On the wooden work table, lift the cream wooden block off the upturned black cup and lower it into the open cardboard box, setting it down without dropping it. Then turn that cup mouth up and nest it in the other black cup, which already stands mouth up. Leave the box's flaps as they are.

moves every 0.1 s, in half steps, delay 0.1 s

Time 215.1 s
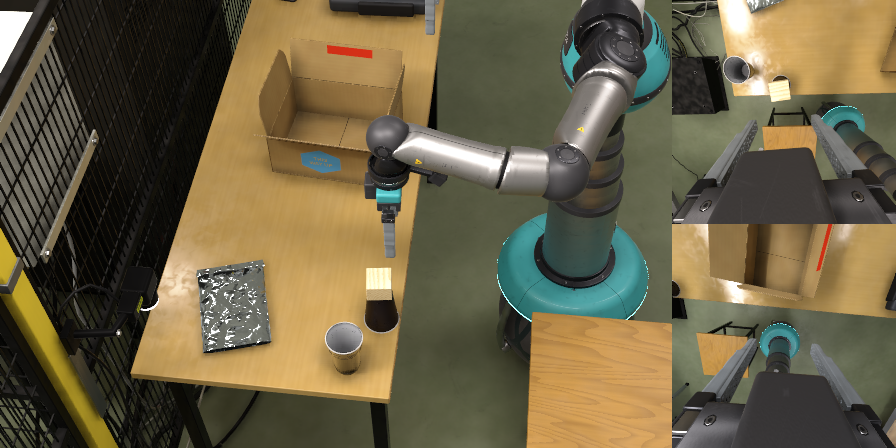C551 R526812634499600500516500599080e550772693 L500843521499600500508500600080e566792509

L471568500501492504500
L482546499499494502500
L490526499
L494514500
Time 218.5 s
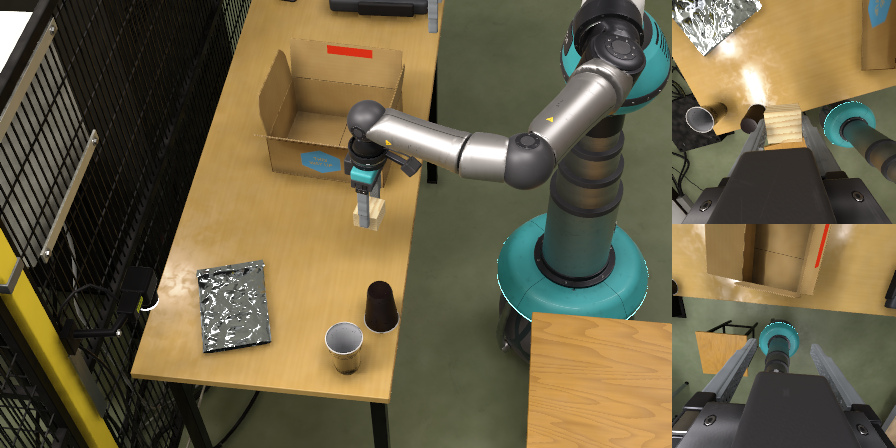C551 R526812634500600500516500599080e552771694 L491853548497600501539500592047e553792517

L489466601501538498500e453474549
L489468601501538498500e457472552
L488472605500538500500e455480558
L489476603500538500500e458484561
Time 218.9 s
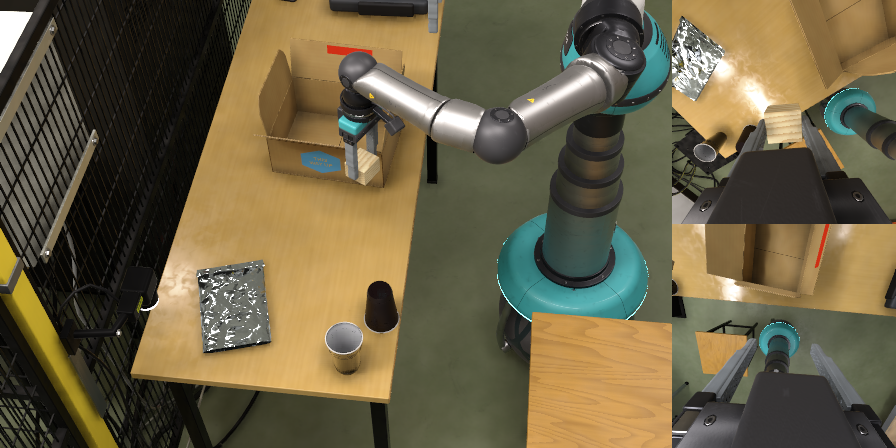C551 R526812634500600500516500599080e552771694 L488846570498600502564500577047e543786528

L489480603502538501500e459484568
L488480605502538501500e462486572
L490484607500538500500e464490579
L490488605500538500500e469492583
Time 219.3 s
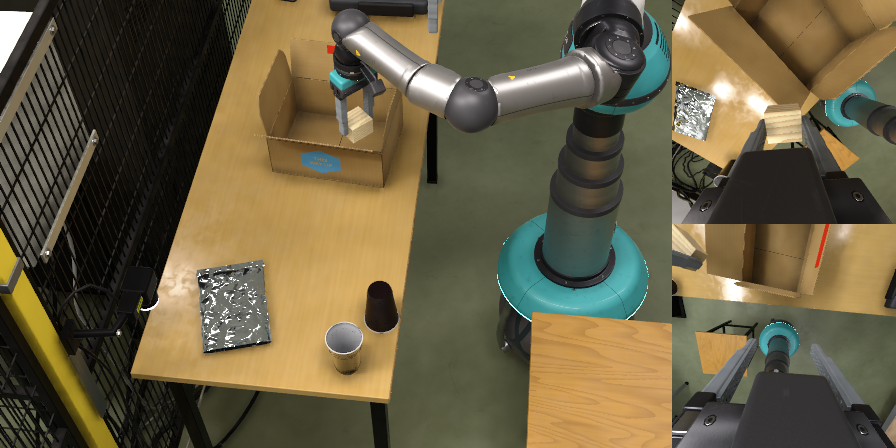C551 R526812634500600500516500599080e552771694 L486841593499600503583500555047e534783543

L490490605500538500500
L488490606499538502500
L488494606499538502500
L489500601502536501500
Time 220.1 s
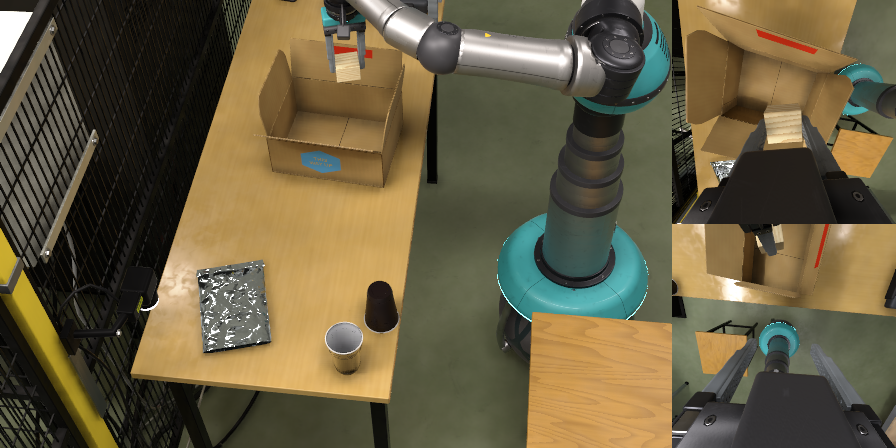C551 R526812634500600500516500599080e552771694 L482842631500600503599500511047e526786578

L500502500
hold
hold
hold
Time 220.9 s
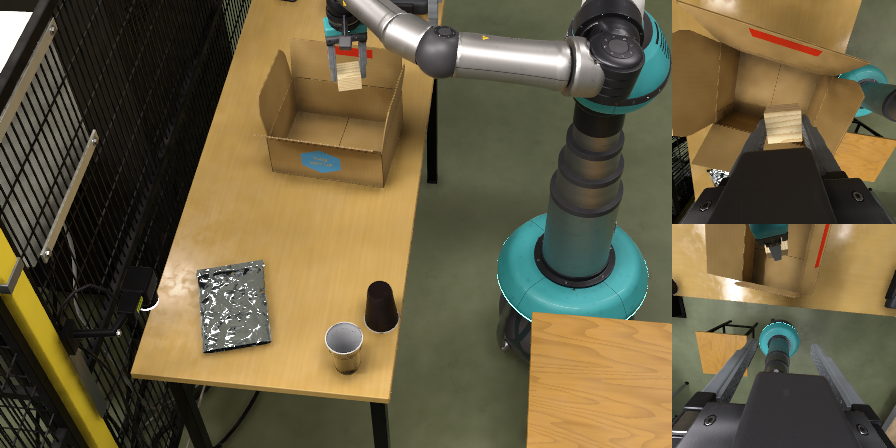C551 R526812634500600500516500599080e552771694 L483851633499600503599500511047e525788579

L501592504e497544503
L499592502
L498592499
L498592499
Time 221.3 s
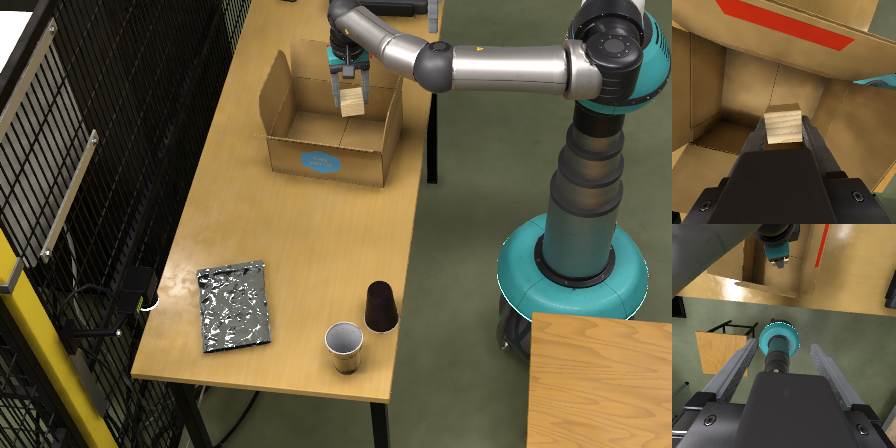C551 R526812634500600500516500599080e552771694 L483871634500600503599500511047e525798580

L500590500
L500588500
L499574502
L499556502
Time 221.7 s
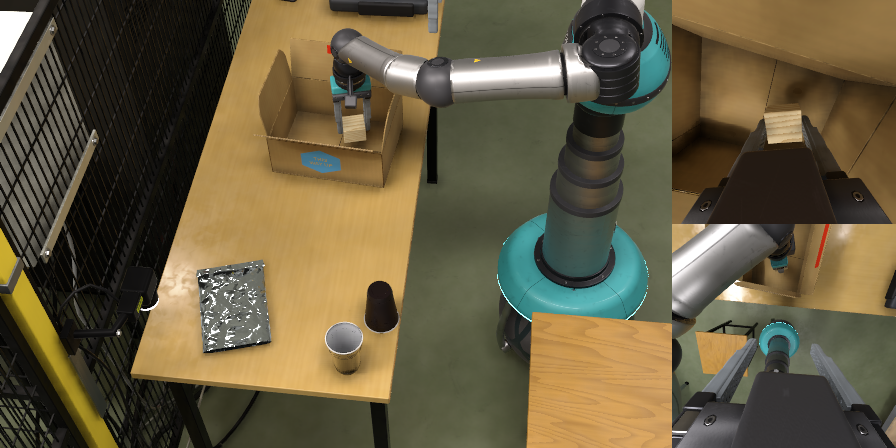C551 R526812634500600500516500599080e552771694 L483891634500600503599500511047e526810583

L500538500
L499524498
L500514500
hold
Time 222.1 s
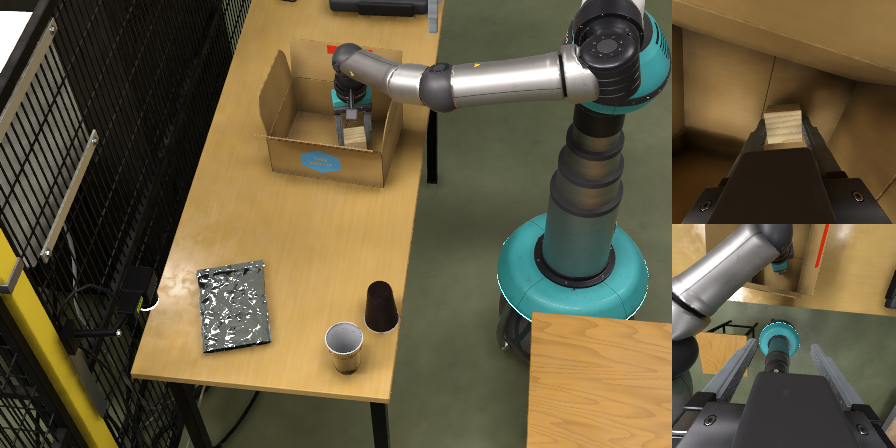C551 R526812634500600500516500599080e552771694 L483898633500600503599500511047e527815586

L499506502500500500500
hold
hold
L499506502500500500515
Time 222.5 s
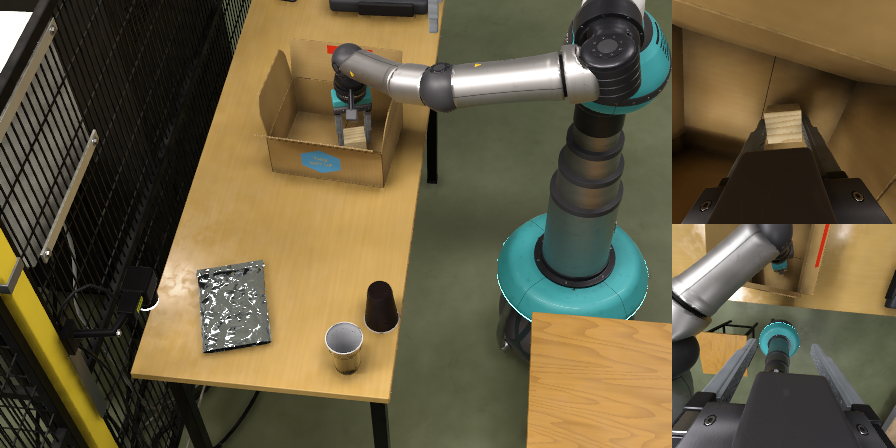C551 R527812634500600500516500599080e552771694 L483898634500600503599500511047e527816586

hold
hold
L500500500
L500494500e499488498
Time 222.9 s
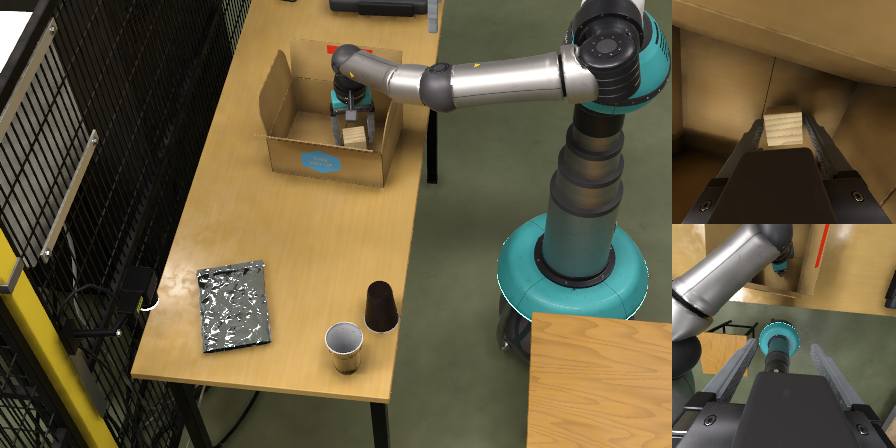C551 R526812634500600500516500599080e552771694 L483899634500600503599500511062e527816586

L500474500
L500448500
L501422498
L501406498
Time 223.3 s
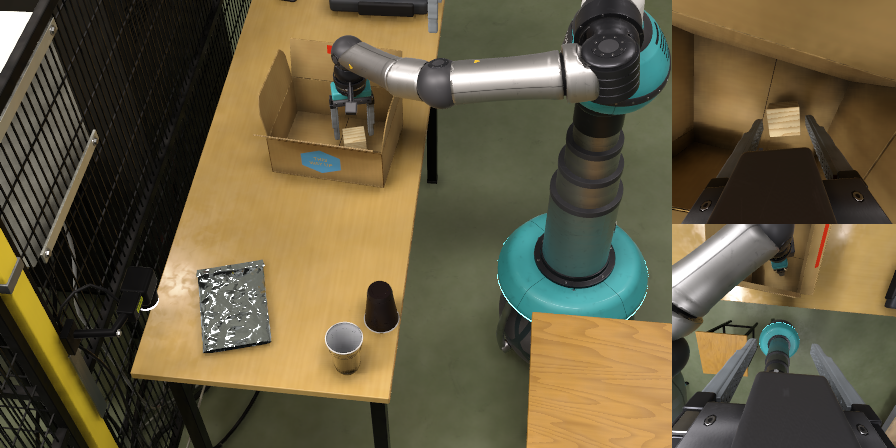C551 R526812634500600500516500599080e552771694 L483891634500600503599500511062e526812584

L502396501500500500500
Re500500500 L502394499e496438484
L501392498e501436488
L501392498500500500518e502442492
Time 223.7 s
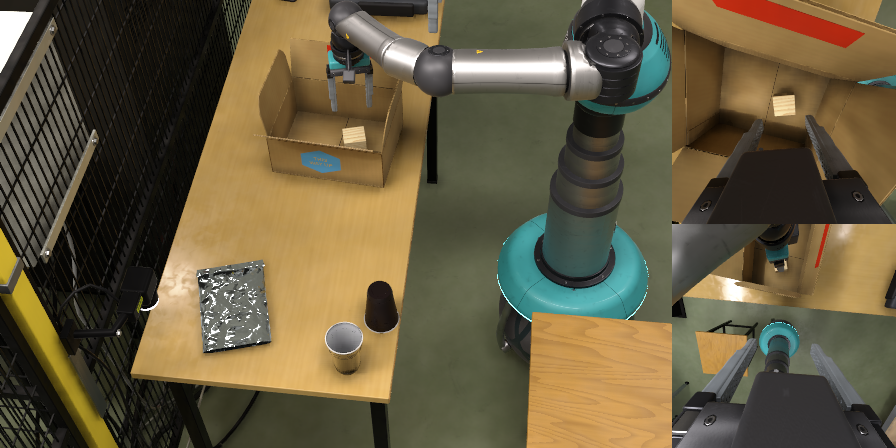C551 R526812634500600500516500599080e552771694 L483868633499600503599500511062e525800580

L506398491502498501500e503448482
L513404481503494503500e506446462
L525432455507488506500
L538462429512484509500
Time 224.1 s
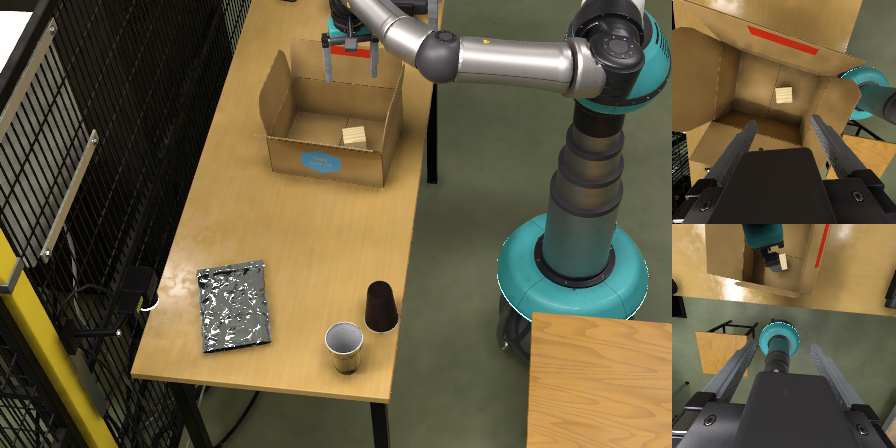C551 R526812634500600500516500599080e552771694 L485847631497600505599502514080e525787574

L546484415515480512500
L549494412515478512500
L547502409515478512500e556504372
L544506408515478514500
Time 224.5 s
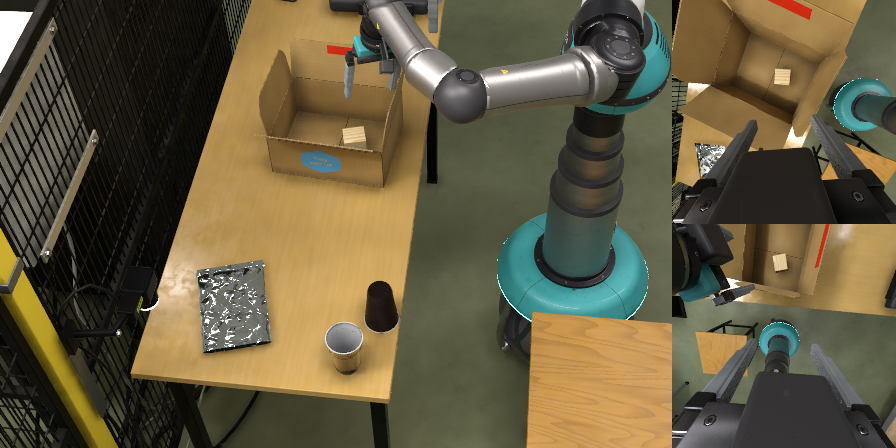C551 R526812634500600500516500599080e552771694 L495843612486598514595510529080e532784547

L540510407517478515500
L536516406517478513500
L531520403515478512500
L527522402515478514500
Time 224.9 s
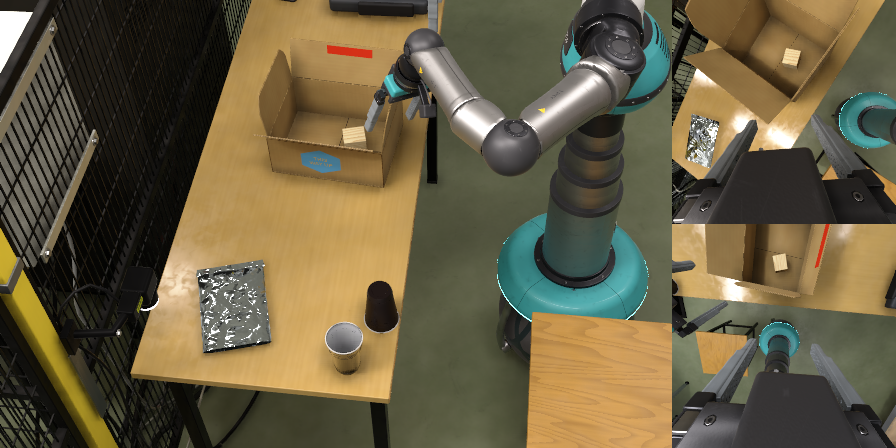C551 R526812634500600500516500599080e552771694 L503845592472593523587515547080e549789521

L523526401517476515500
L519530401517476515500
L515534400517476515500
L510536401517476515500
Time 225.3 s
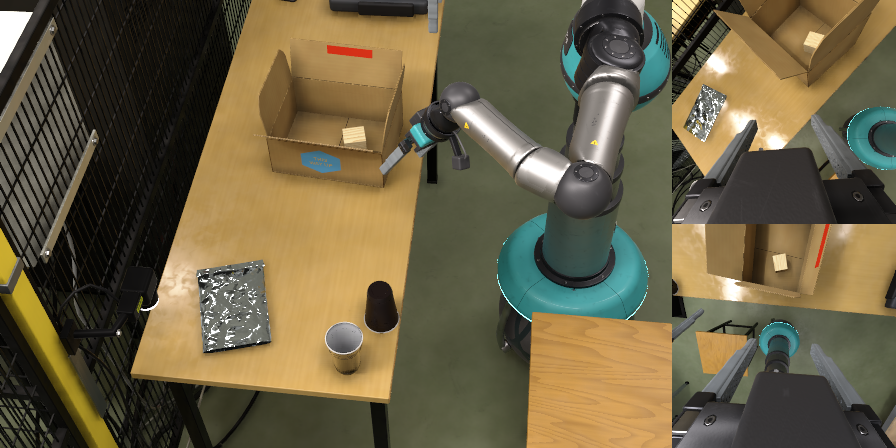C551 R526812634500600500516500599080e552771694 L507851570456586527575518563080e575798505

L506540400517476515500e619528489
L503540404516474517500e604526499
L500542407518474517500e590522506
L500544409518474517500
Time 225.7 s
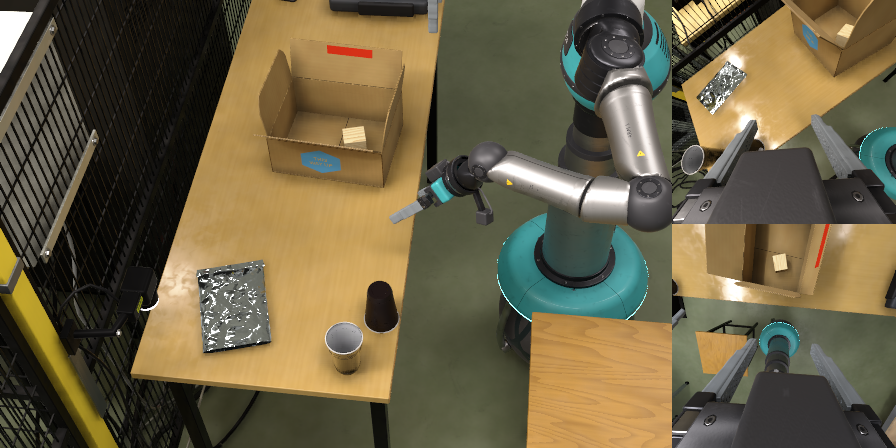C551 R526812634500600500516500599080e552771694 L509859549441576528559517579080e601804502

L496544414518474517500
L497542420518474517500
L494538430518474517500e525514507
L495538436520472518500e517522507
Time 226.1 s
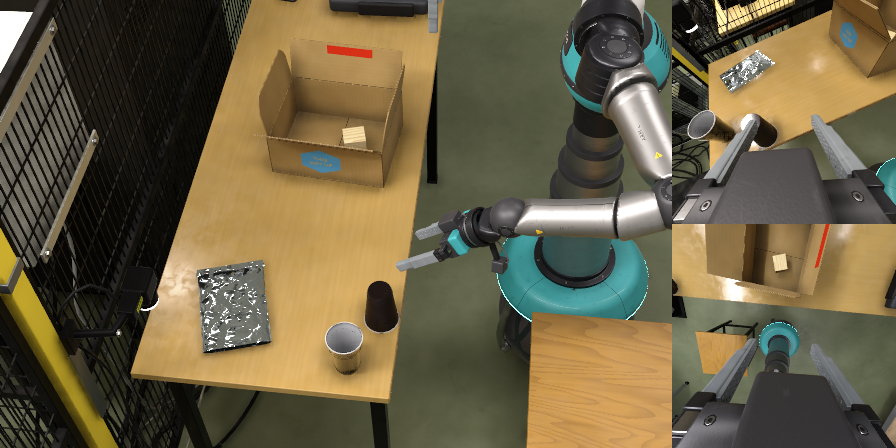C551 R526812634500600500516500599080e552771694 L508869531427564524541512591080e613806504

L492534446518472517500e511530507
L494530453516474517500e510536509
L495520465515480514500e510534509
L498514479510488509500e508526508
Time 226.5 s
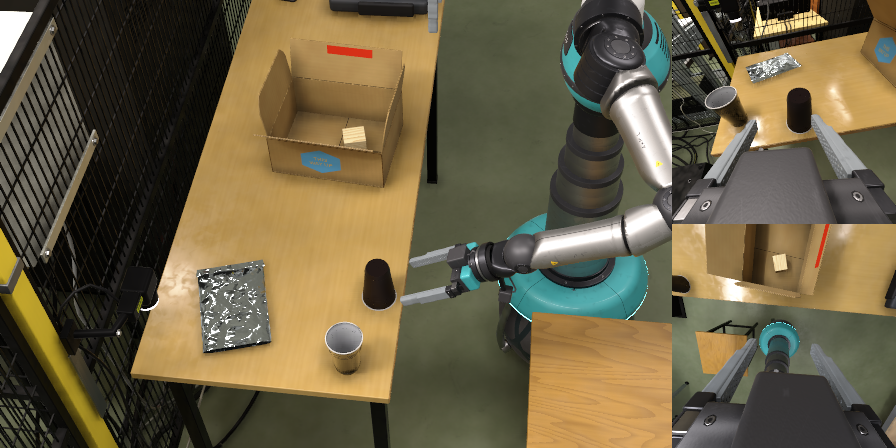C551 R526812634500600500516500599080e552771694 L507876520415550516521503598080e616812505

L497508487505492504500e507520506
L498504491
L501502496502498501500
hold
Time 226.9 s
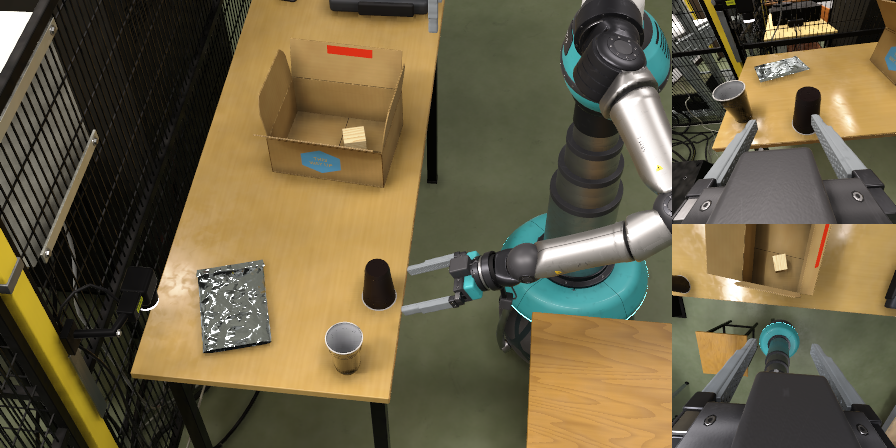C551 R526812634500600500516500599080e552771694 L506877517413547514516500599080e617816506

hold
L497506510500500506497
L496510524501504511500e496512501
L497512528503504513500e446454477
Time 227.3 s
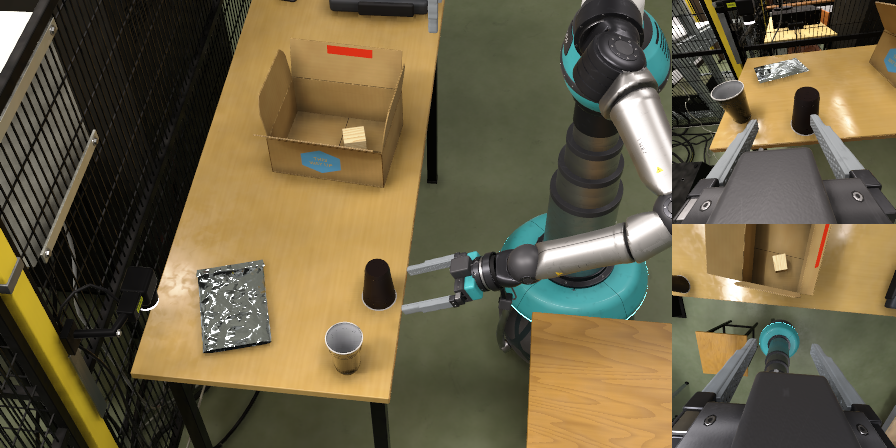C551 R526812634500600500516500599080e552771694 L506878519411544514516500599077e617817507

L496518524501500513500e391416466
L492526523501496513500e365438480
L490526528504498516500e374476497
L489526532505500520500
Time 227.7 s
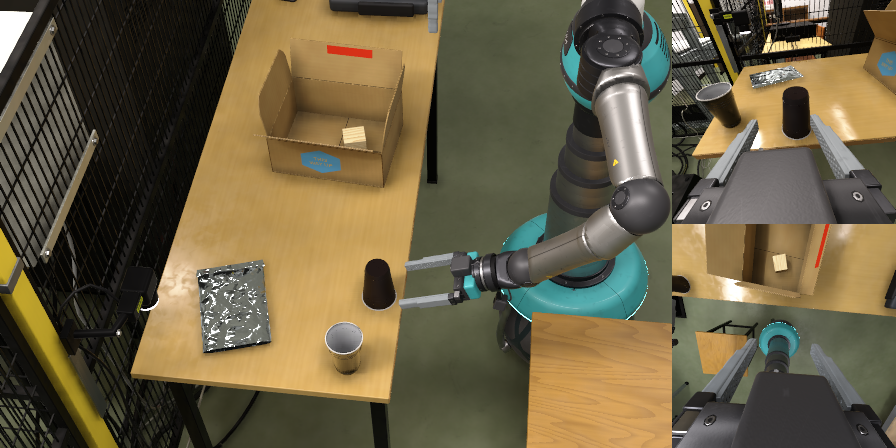C551 R526812634500600500516500599080e552771694 L505883524408535515516500599077e598805502

L479528530504500524500
L468530527503500526500e392550537
L459530522503500526500e416566543
L455530515504498524500e440572544
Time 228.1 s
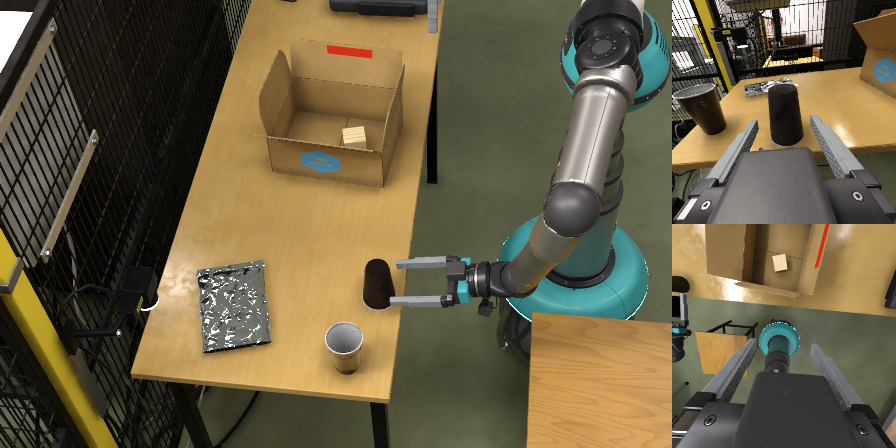C551 R526812634500600500516500599080e552771694 L500889530403519516516500599077e573811507

L454530510505498520500e460566541
L461530508503500513497e478558534
L472524505500500506496
L483518502
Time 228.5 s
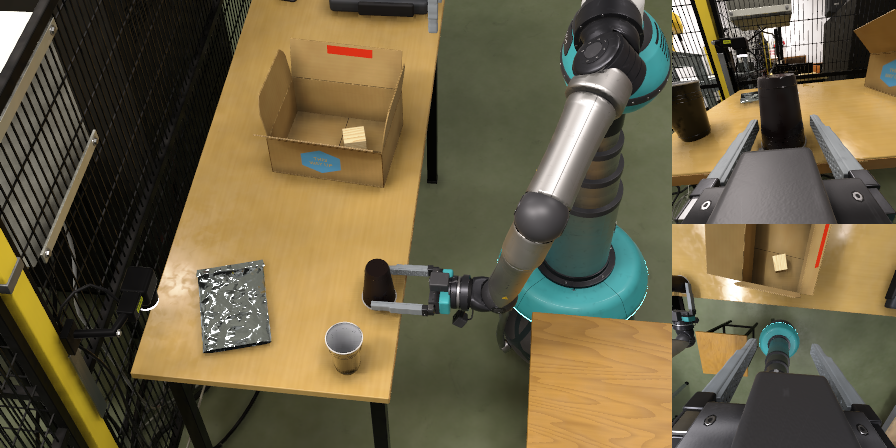C551 R526812634500600500516500599080e552771694 L491896532401505516516500599073e563825516

L489510501
hold
hold
L500500500500500500497
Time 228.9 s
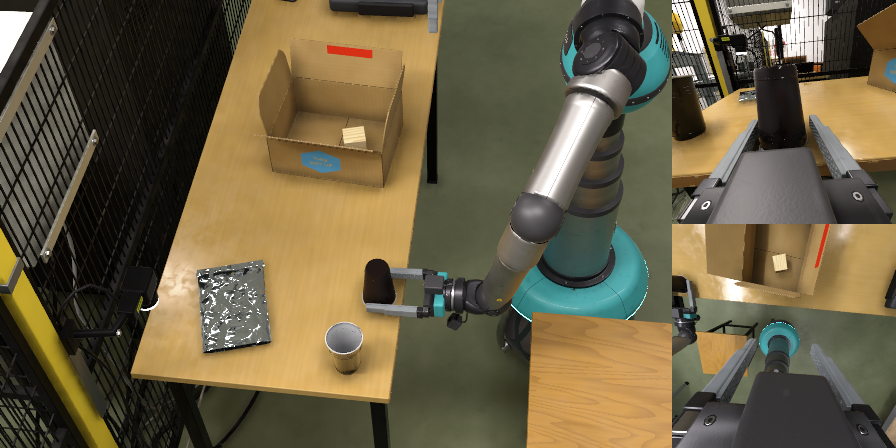C551 R526812634500600500516500599080e552771694 L489897532401505516516500599073e562828518

L500500500
L500500500500500500497
hold
L500500500500500500497
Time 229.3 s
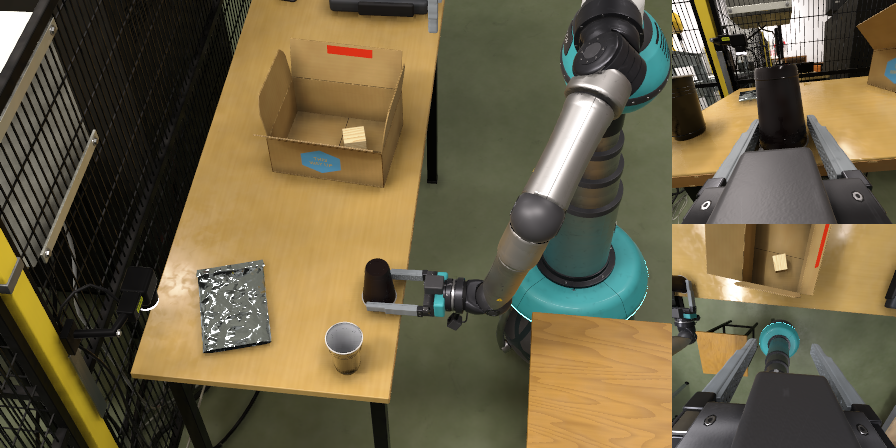C551 R526812634500600500516500599080e552771694 L489897532401505516516500599067e562828518

hold
L500500500500500500497
hold
hold
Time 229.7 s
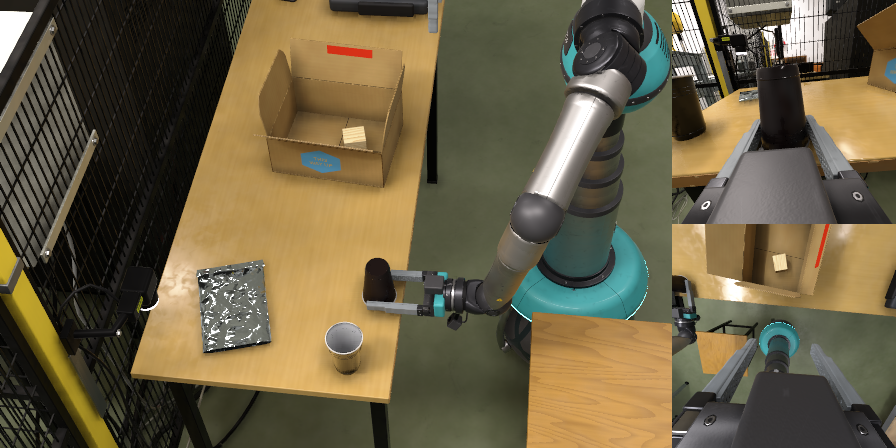C551 R526812634500600500516500599080e552771694 L489897532401505516516500599062e562828518

L500500500500500500497
hold
hold
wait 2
L502490501
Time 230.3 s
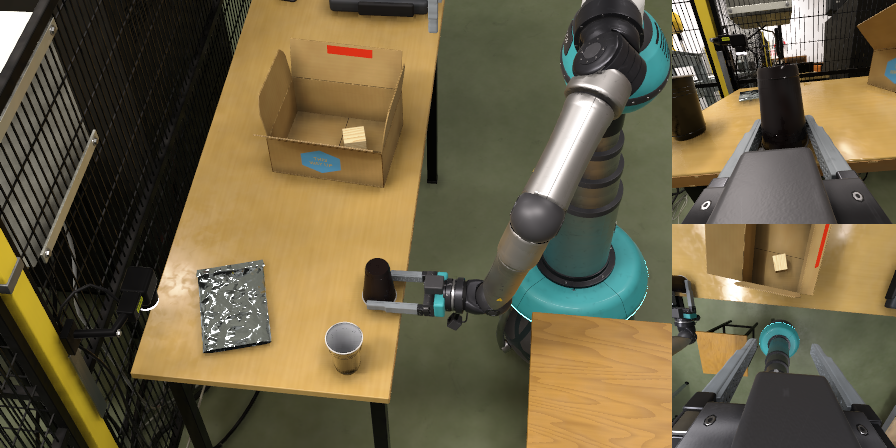C551 R526812634500600500516500599080e552771694 L489897532401505516516500599060e562828518

L502478501502500501500e517482482
L501464498506498500500e523476475
L501456498513496497500
L499448498526492497500
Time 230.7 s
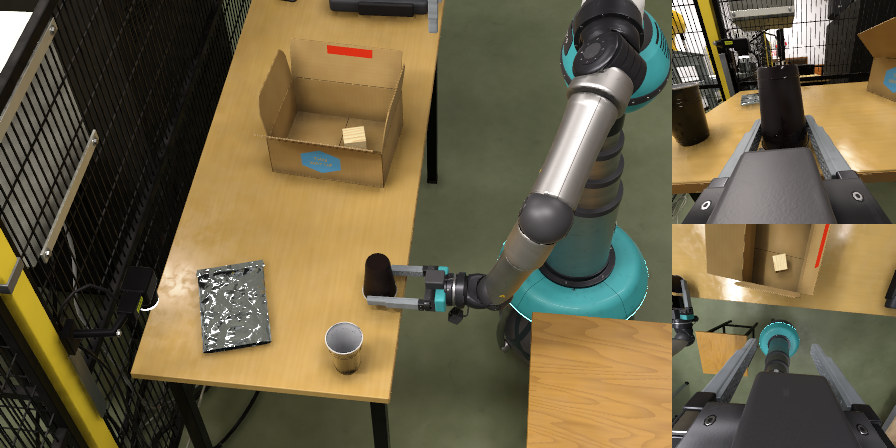C551 R526812634500600500516500599080e552771694 L489892532401505514514497599060e565825515

L499446496540488496500
L498444491555484496500
L497442487566482499500
L497442481581478501500
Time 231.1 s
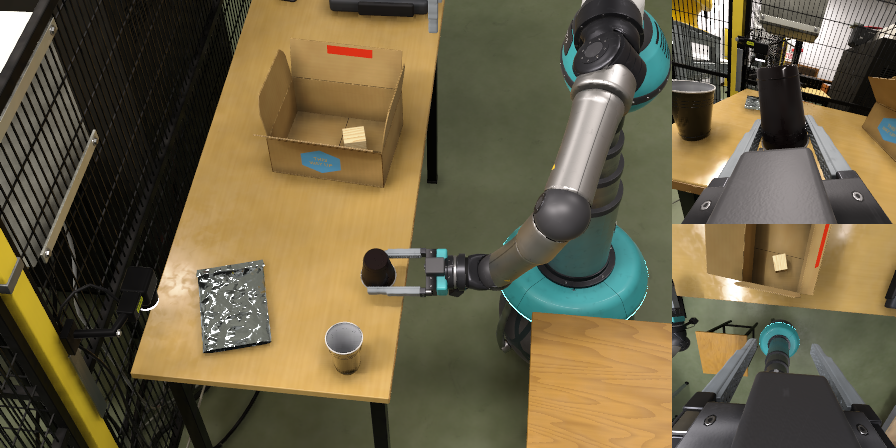C551 R526812634500600500516500599080e552771694 L489880531400504506504464593060e570817510

L498444477586478503500
L499446475589478508500
L498448470591476510500
L497452466589476514500
